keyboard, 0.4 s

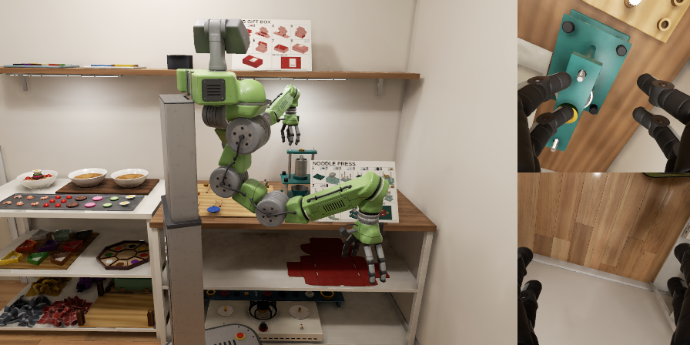R 325 596 959, 0 100 0, -32 0 95, 126, tips 18 -74 147, 18 74 147, -18 74 147, -18 -74 147. L 174 422 1897, 1 100 0, -39 1 92, 60, tips 19 38 146, 18 -38 146, -18 -38 146, -18 38 146. Base. Camera 1522, 0 30 95, 100 -1 0

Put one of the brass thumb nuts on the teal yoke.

L> a39 f16 w18 q17
